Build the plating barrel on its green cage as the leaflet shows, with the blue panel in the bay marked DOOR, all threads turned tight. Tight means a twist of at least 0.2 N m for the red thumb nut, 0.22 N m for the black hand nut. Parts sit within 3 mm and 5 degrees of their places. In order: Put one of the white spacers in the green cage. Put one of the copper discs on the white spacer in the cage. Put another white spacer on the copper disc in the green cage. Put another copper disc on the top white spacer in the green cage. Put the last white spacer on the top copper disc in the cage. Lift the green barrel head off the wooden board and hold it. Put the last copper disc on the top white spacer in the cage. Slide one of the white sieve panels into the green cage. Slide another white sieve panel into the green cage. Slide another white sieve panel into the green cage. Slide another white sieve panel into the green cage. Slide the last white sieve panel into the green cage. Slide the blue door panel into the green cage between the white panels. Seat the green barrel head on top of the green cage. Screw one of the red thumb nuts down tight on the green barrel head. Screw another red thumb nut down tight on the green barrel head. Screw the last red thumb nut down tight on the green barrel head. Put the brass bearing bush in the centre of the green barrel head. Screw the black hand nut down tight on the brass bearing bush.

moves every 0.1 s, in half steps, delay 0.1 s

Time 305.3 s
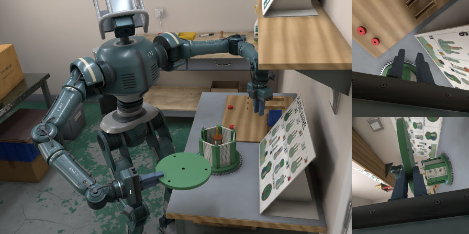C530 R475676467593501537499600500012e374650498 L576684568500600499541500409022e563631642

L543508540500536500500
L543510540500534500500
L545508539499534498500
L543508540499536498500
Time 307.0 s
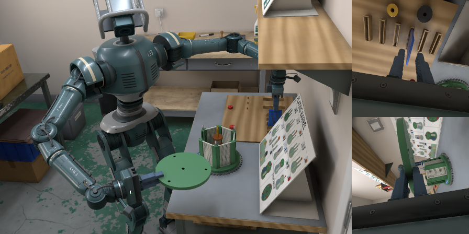C530 R475676467593501537499600500012e375650498 L599694590500600499478499403022e562633655

L500528500
hold
hold
L498500501500500500478
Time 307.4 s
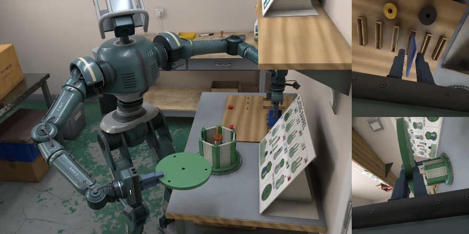C530 R475676467593501537499600500012e375650498 L600701590500600499478499402022e562635655

hold
hold
L500500500
hold
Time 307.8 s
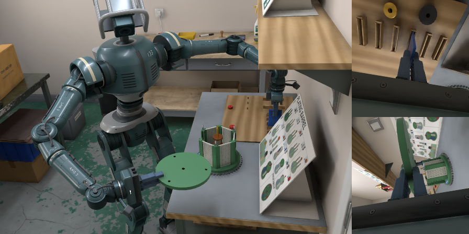C530 R475676467593501537499600500012e375650498 L600701590500600499478499402004e562635655

hold
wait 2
L500474500
L497450499
L487446495500494500500
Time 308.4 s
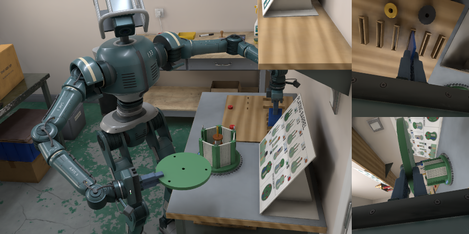C530 R475676467593501537499600500012e375650498 L600697590500600499478499403003e562635655

L473452488500486500500
L455456476500476500500
L439458469500468500500e503484497
L431458466500464500500e503484492
